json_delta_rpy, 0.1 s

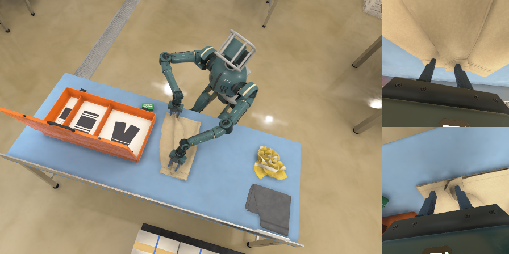R 458 -79 31, 15 10 -98, -55 84 0, 46. L 739 237 30, 53 15 -83, -27 96 1, 46. Base. Camera 1172 580 1599, -41 -28 -87, -74 66 14

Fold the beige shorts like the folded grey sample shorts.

{"left": {"position": {"x": 0.6, "y": -0.4, "z": -0.1}, "rotation": {"roll": 0.4, "pitch": -0.1, "yaw": -0.2}}}
